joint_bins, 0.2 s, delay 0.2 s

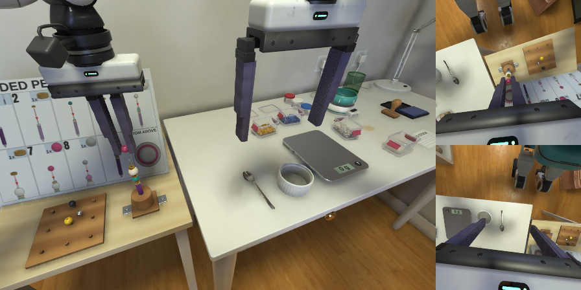R joints 144 44 -114 102 -51 98 -127, 384 -215 1022, 0 0 -100, 0 100 0, 128. L joints 123 10 -111 69 125 -89 46, 508 49 949, 0 0 -100, 11 99 0, 15. Torso joints 214. Base. Camera 152 -28 1196, 75 -25 -61, -32 -95 0

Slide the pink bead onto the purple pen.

128 128 128 128 128 128 128 255 127 129 128 131 127 130 129 20 128 128 128 128
